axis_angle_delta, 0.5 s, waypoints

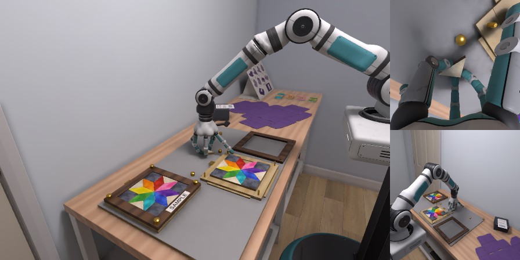R 676 119 26, 0 0 -100, 21 98 0, 28, tips 0 -21 147, 111 -36 130, 13 18 147, -14 19 146, -111 -36 131. Base. Camera 296 937 520, 43 -81 -40, -89 -46 -3

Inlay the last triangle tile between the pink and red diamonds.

position: -1.2 0.0 3.8; rotation: 0.00 -0.10 0.99 0.5; gripper: 2.5; thumb: 0.0 0.2 -0.1; index: -0.2 0.0 0.2; middle: -0.1 -0.1 -0.1; ring: 0.0 -0.1 -0.1; little: 0.1 0.0 0.1
base: 0.0 0.0 0.0
